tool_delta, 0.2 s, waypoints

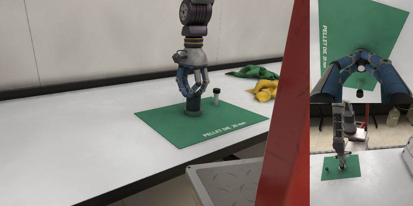R 121 213 700, 0 100 0, -71 0 71, 0, tips 18 -8 146, 18 6 146, -18 15 146, -18 -17 146. Base. Camera 298, 0 34 94, 100 0 0

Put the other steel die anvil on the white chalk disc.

R500500500500500500523t500488501i500514501m500505500r500497500 B500501500
